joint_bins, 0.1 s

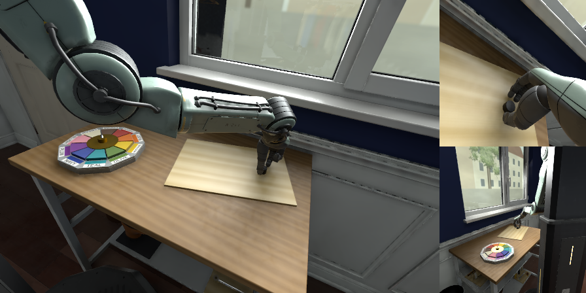R joints 0 20 63 27 -56 -49, 670 95 36, 0 -1 -100, 77 63 -1, 38, tips 20 28 149, 31 85 150, 8 84 150, -14 48 79. Torso joints 780. Camera 295 -327 440, 37 76 -54, 92 -37 10

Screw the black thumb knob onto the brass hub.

128 129 127 128 129 128 66 128 128 128 128 126 128 128 127 128 128 128 128 128
